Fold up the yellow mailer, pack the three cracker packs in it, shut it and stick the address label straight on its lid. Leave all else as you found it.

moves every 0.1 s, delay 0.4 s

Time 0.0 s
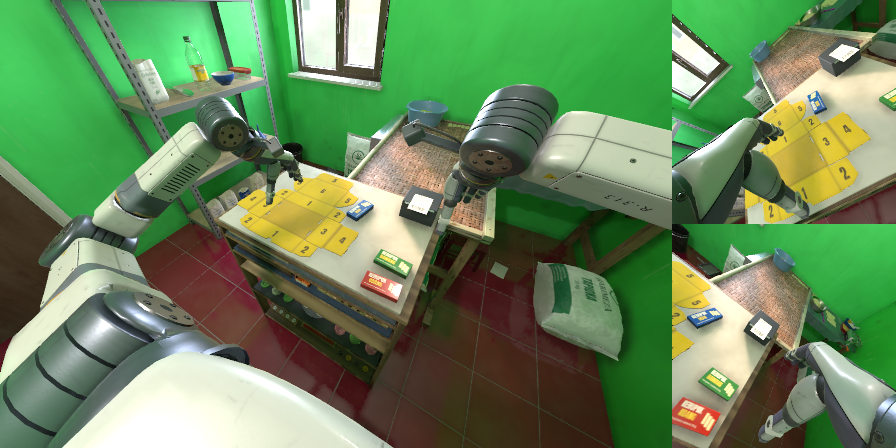C543 R555570338500600500551500586096t515488623i521606624m504606625r487607622l472604602e609530265 L465583375500600500449500414096t515512623i521394624m504394625r487393622l472396602e390574317 E531544

hold
B500502500
B500508500
B500517500
B500527499
B500536499
B500544499
B500551499
B500557499
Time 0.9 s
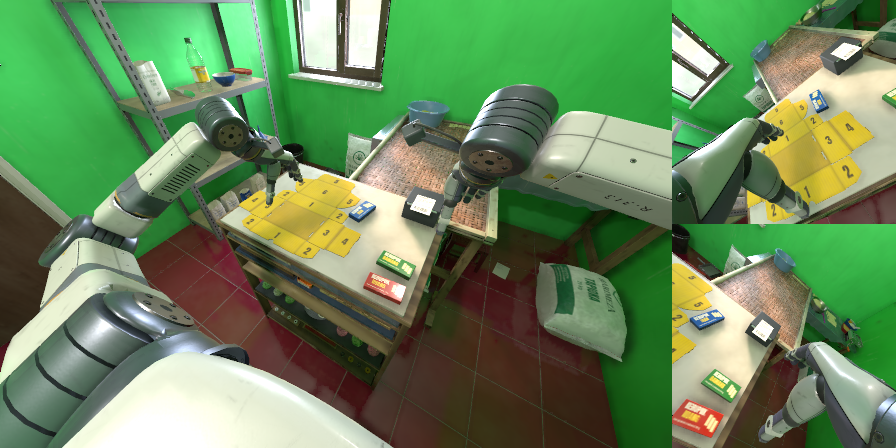C543 R555570338499600500551500586096t515488623i521606624m504606625r487607622l472604602e609530265 L465582375500600500449500414096t515512623i521394624m504394625r487393622l472396602e391574317 E531544

B500562499
B500567498
B500571498
B499574498
B499574499
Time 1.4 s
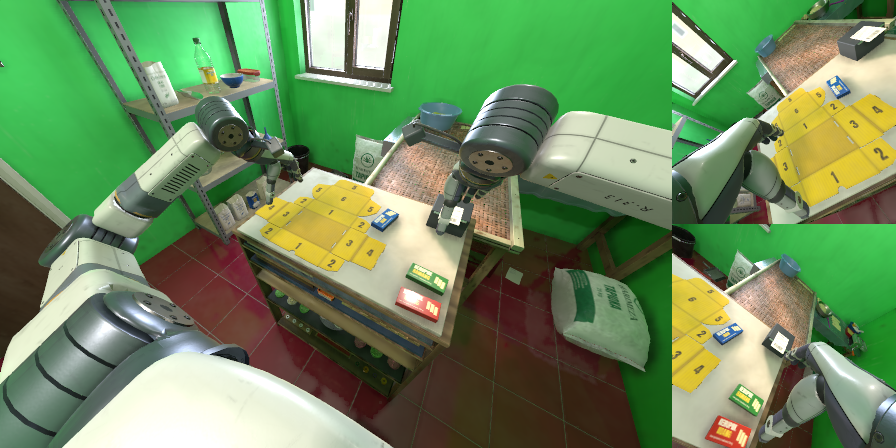C543 R555570338500600500551500586096t515488623i521606624m504606625r487607622l472604602e611530264 L465583375500600500449500414096t515512623i521394624m504394625r487393622l472396602e393574316 E531544

B500574499
B500574498
B499572498
B499569498
B499565499
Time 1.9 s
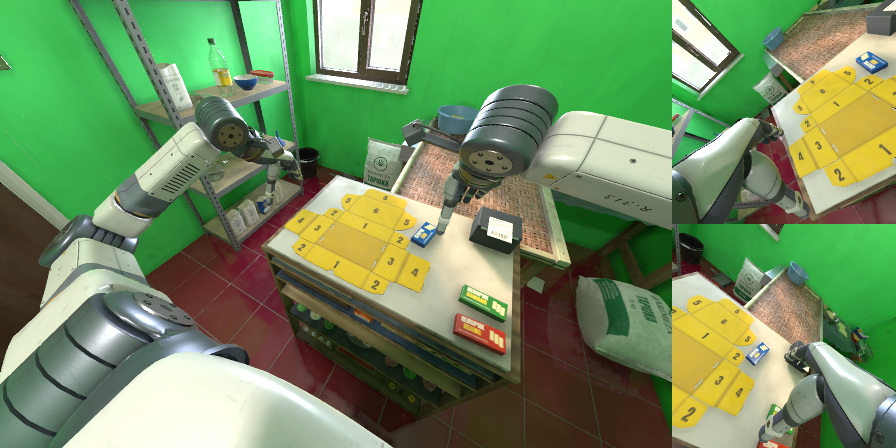C543 R555570338500600500551500586096t515488623i521606624m504606625r487607622l472604602e613530264 L465583375500600500449500414096t515512623i521394624m504394625r487393622l472396602e394574315 E531544

B499560499
B499554499
B500546499
B500538499
B499530499
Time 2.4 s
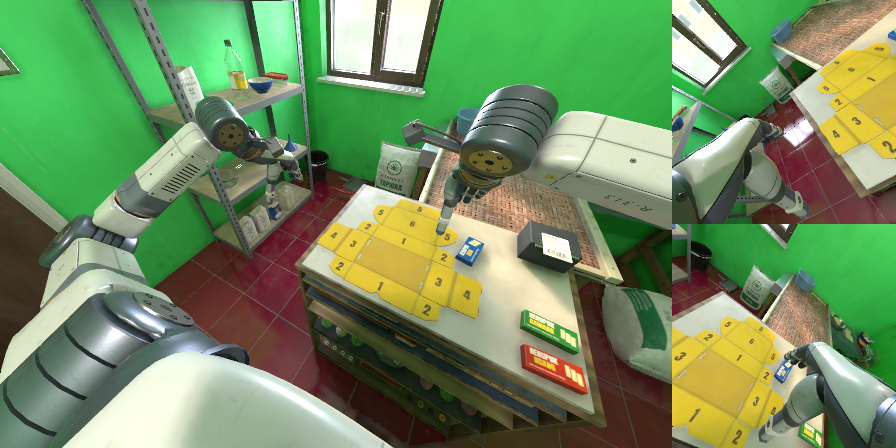C543 R556570337500600500551500586096t515488623i521606624m504606625r487607622l472604602e612530264 L465583375500600500449500414096t515512623i521394624m504394625r487393622l472396602e394574315 E531544

B499521500
B500513500
hold
hold
hold
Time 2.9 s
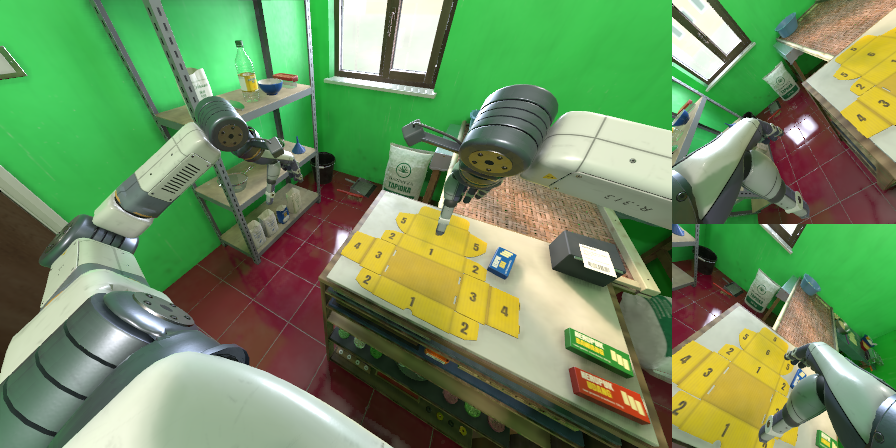C543 R556570337500600500551500586096t515488623i521606624m504606625r487607622l472604602e610530264 L466583375500600500449500414096t515512623i521394624m504394625r487393622l472396602e392574316 E531544

hold
hold
hold
hold
hold
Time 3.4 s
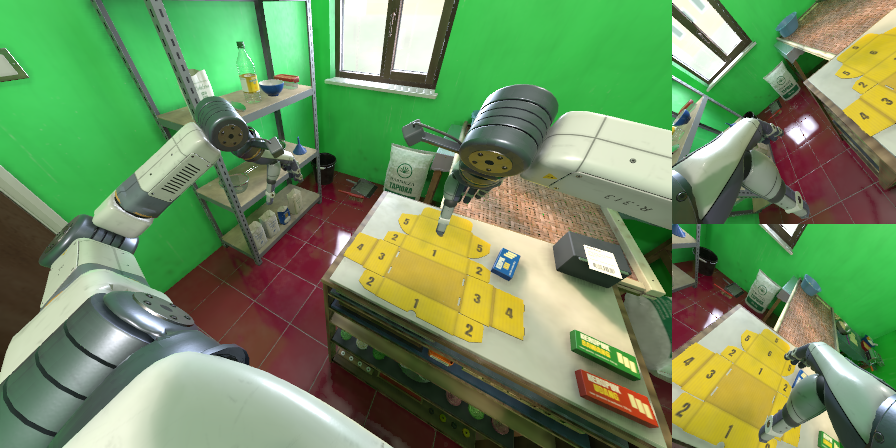C543 R555570338500600500551500586096t515488623i521606624m504606625r487607622l472604602e608530266 L465583375500600500449500414096t515512623i521394624m504394625r487393622l472396602e390574317 E531544

hold
hold
hold
E495500
E474501
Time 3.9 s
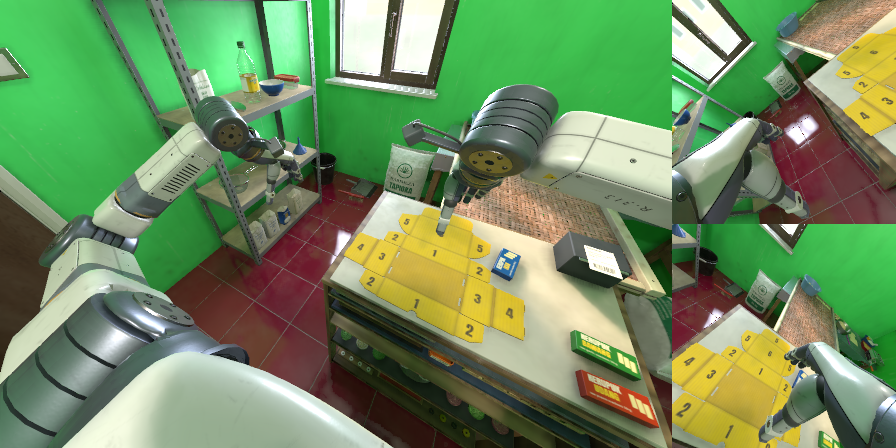C543 R555570338500600500551500586096t515488623i521606624m504606625r487607622l472604602e609530266 L465583375500600500449500414096t515512623i521394624m504394625r487393622l472396602e390574317 E531544

E442502
E408504
E385505
E380505
E395504
E428503
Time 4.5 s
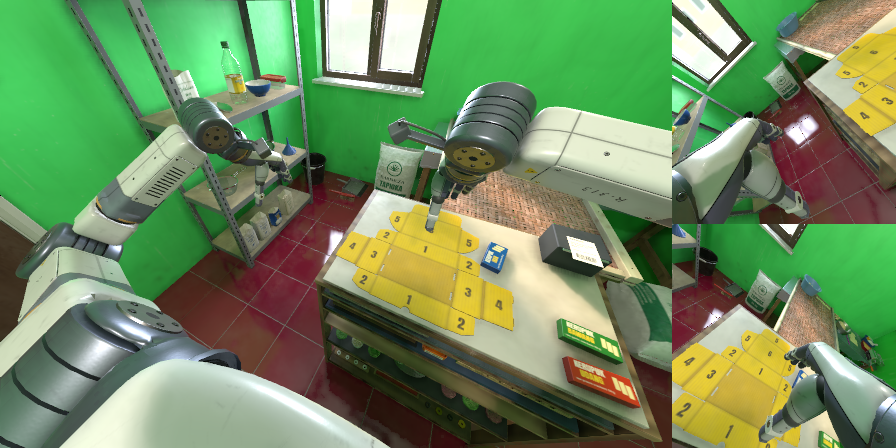C543 R547570342500600500544500590096t515488623i521606624m504606625r487607622l472604602e606530274 L454583372500600500456500410096t515512623i521394624m504394625r487393622l472396602e384574308 E526544

hold
hold
hold
hold
hold
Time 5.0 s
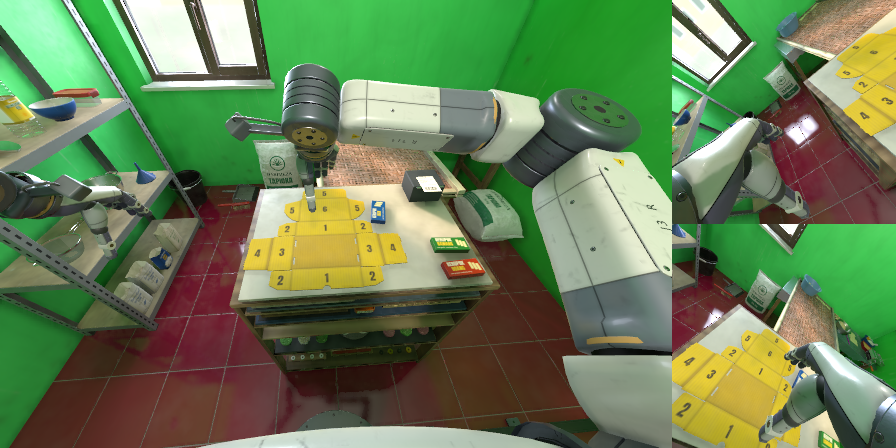C545 R482570351500600500491500600096t515488623i521606624m504606625r487607622l472604602e568530324 L388582328500600500509500400096t515512623i521394624m504394625r487393622l472396602e361574237 E495546

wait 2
Rm500497500
Ri498500500m500480498r500487501l500497502
Ri496500500m501453483r500460494l502476507
Ri495500500m502445459r502439468l506444494
Rm502461454r503450451l507440465
Ri498500500m501485468r502476457l504463454
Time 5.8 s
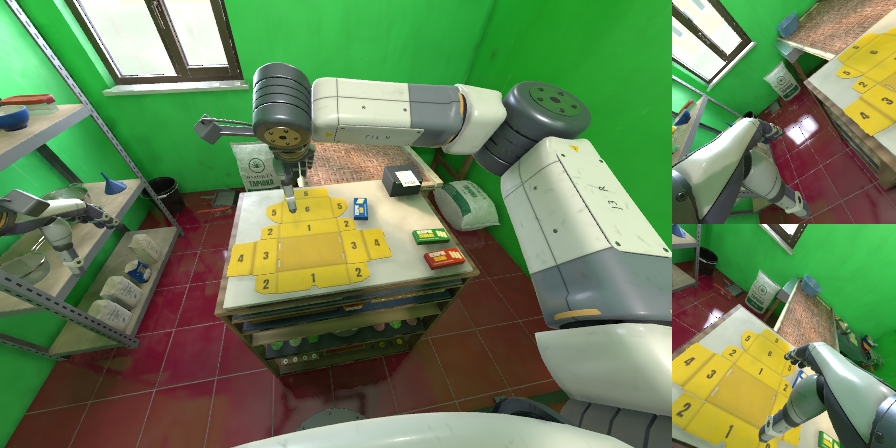C545 R476570350500600500485500599096t515488623i521606624m504606625r487607622l472604602e563529328 L382582322500600500515500401096t515512623i521394624m504394625r487393622l472396602e361574229 E491546

Rr501495479l501492467
Rm500500496l500501486
Rr500500495l501501494
Rr500501495 Lm500503500
Li498500500m500520498r500513502l500503502
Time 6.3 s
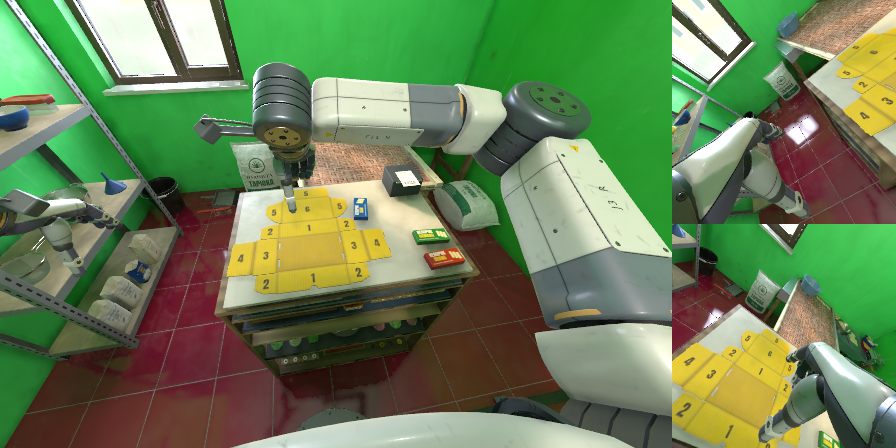C545 R476570350500600500485500599071t515488623i516604624m506544578r490540577l479538575e563529328 L382582322500600500515500401096t515512623i521394624m504394625r487393622l472396602e361574229 E491546

Li496500500m500547483r501546492l502524507
Li495500500m502555459r502561468l506556494
Lm502538454r502549450l507560465
Li498500500m502515468r502521458l504537454
Lr501504479l501508467
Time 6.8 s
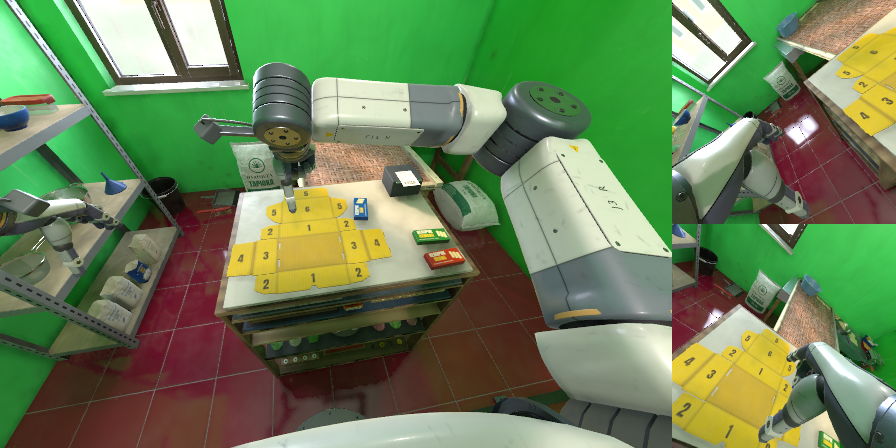C545 R476570350500600500485500599072t515488623i515605624m506544574r490540567l479539559e563529328 L382582322500600500515500401096t515512623i521394624m504400625r487396622l472396603e361574229 E491546

Ll500499486
Lt500498501i500502501m500500499r500499495l501499494
L508505501501506500500t500488501i500511501
L519511502501513499500i500511501
L527516504502519498500t500487501i500513497
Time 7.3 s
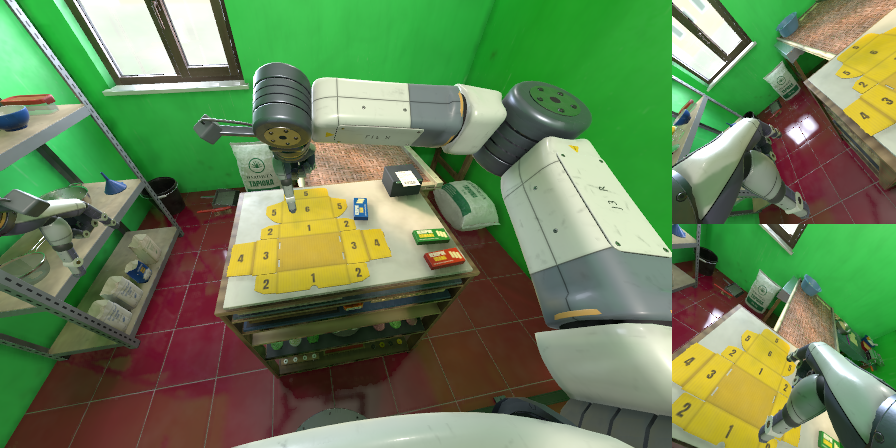C545 R476570350500600500485500599072t515488623i515605624m506544574r490540566l479539559e563529328 L382582322500600500515500401072t515512623i516395624m506456576r490461571l478462565e361574229 E491546

L529516504502521498500i500513488
L529517504502521498500t500497498i500514483
L529517504502521498500t500494493i500509487
L529517504502520498500t500490485
L529516504502521498500t500490483i500501498
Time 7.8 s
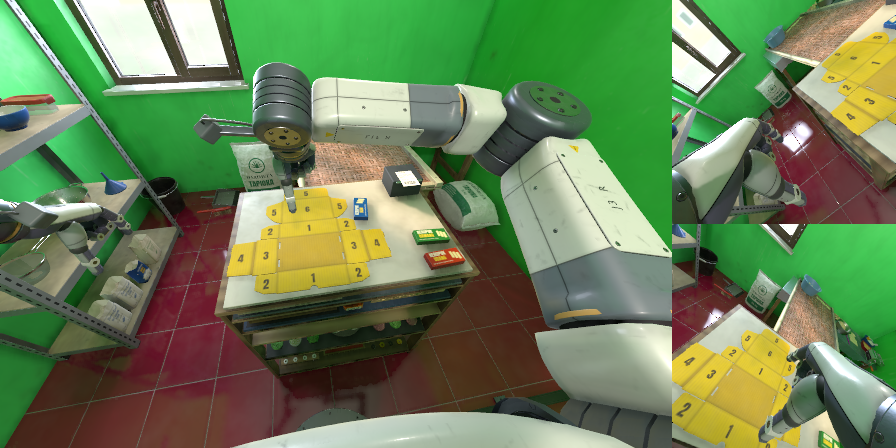C545 R476570350500600500485500599072t515488623i515605624m506544574r490540566l479539559e563529328 L388586322501600501500501400052t515499626i516408625m506456575r490460567l479461559e362577230 E491546

L528516504502521498500t500493492i500500499
L528516504503520498500t500496501i501506498m500500498r500500498l500500499
L529517504502520498500t500499498i500501500m500500499r500500499l500500501
L529517504502520498500t500497497i500503499m500500499r500500499l500501500
L528517505502521499500t500500496i499497501l500500501
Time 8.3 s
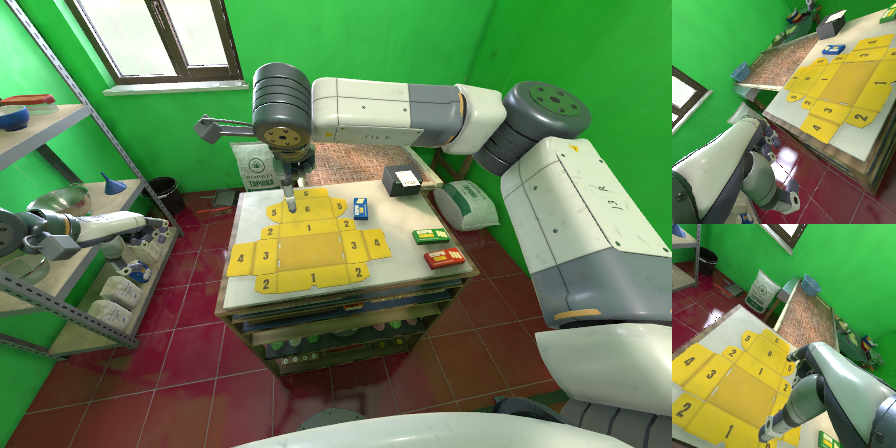C545 R476570350500600500485500599072t515488623i515605624m506544574r490540566l479539559e563529328 L403594324505600504465505407032t516486612i516423608m506456575r490460567l479461559e365584232 E491546

L529517504502521498500m500500501r500500501
L528517504502520498500
L527518504502520498500i500499500
L525520504502521499500
L524521504502521498500
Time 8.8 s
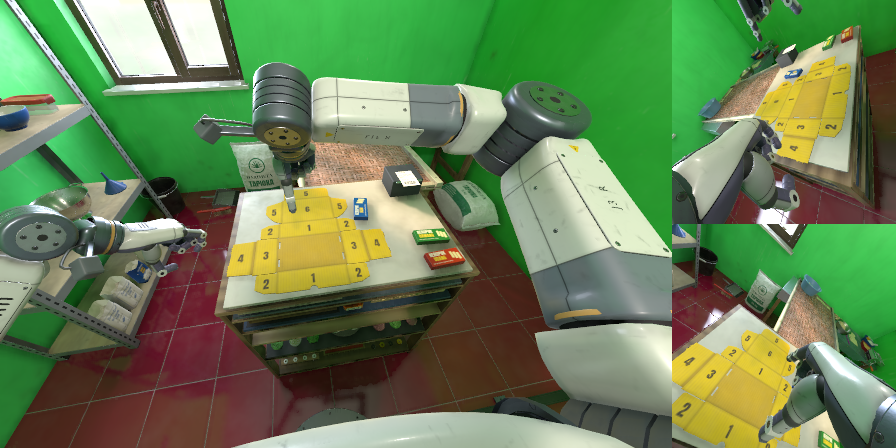C545 R476570350500600500485500599072t515488623i515605624m506544574r490540566l479539559e563529328 L417602327509599505435510425026t516482607i516426607m506456573r490460566l479461559e370592239 E491546

L522523503502520498500
L521525503502520498500
L520527503502520499500
L520527503503520498500
L514519502502515499500
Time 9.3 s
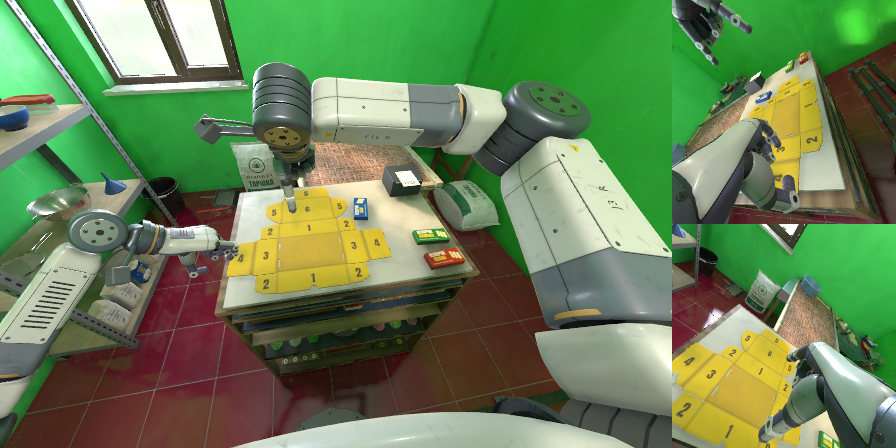C545 R476570350500600500485500599072t515488623i515605624m506544574r490540566l479539559e563529328 L431612329513599504413514453028t516483607i516423608m506456574r490460566l479461560e376599248 E491546

L506509501
hold
L500500500500500500500
hold
hold
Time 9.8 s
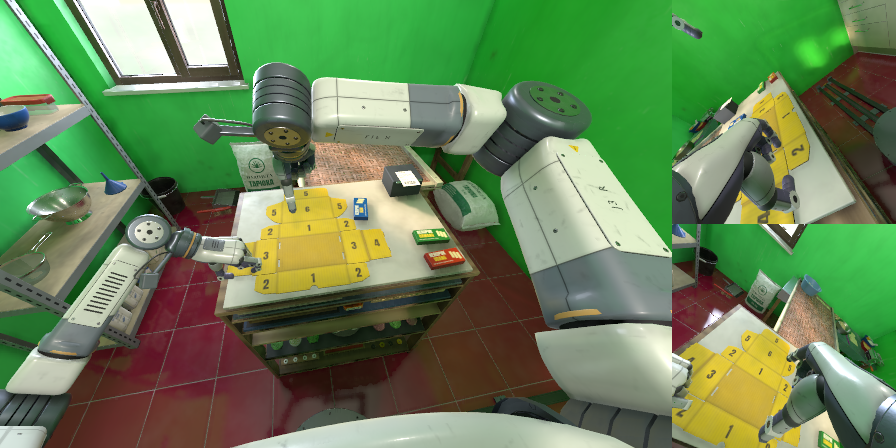C545 R476570350500600500485500599072t515488623i515605624m506544574r490540566l479539559e563529328 L440624330517598503403518484028t516483607i516423608m506456574r490460566l479461560e383605255 E491546

R500501500
R499503500499502502500
R498505500497503504500e502501500
R496508501495505506500e503501500
R496511501494506507500e503501500
